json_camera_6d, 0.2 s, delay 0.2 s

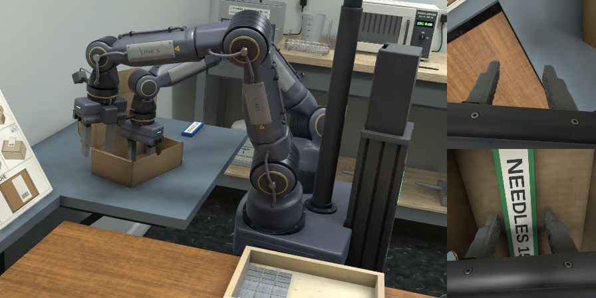R -224 42 1598, -8 94 34, -84 -25 49, 50. L -290 -1 1353, -16 91 38, 72 -15 67, 50. Base. Camera 617, 9 -94 -34
{"right": {"position": [-0.224, 0.042, 1.598], "rotation": [-0.541, 0.241, -0.806, -0.837, -0.249, 0.487], "gripper": 0.050}, "left": {"position": [-0.290, -0.001, 1.353], "rotation": [-0.669, -0.382, 0.637, 0.725, -0.147, 0.673], "gripper": 0.050}, "base": [0.000, 0.000, 0.000]}

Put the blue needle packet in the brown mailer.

{"right": {"position": [-0.210, -0.049, 1.572], "rotation": [-0.541, 0.240, -0.806, -0.837, -0.249, 0.487], "gripper": 0.050}, "left": {"position": [-0.289, -0.002, 1.353], "rotation": [-0.669, -0.382, 0.637, 0.725, -0.146, 0.673], "gripper": 0.050}, "base": [0.000, 0.000, 0.000]}
